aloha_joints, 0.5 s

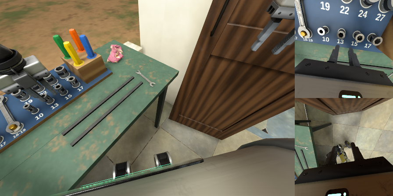R joints 107 85 -79 111 -78 115 -121, 330 -409 215, 0 0 -100, -51 -86 0, 43. L joints 112 61 -115 111 98 -81 82, 410 283 78, 0 0 -100, 58 -81 0, 29. Torso joints 326. Base. Head -12 55. Camera 111 -15 388, 56 -12 -82, -21 -98 0
[1.950, 1.071, -2.016, 1.931, 1.704, -1.411, 1.431, 0.26, 1.871, 1.478, -1.385, 1.932, -1.359, 2.008, -2.106, 0.39, 0.326, 0.000, 0.000, 0.000, -0.209, 0.961]

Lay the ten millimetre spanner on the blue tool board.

[1.877, 0.688, -1.960, 1.813, 1.761, -1.334, 1.640, 0.26, 1.872, 1.478, -1.385, 1.930, -1.358, 2.008, -2.107, 0.39, 0.326, 0.000, 0.000, 0.000, -0.209, 0.961]
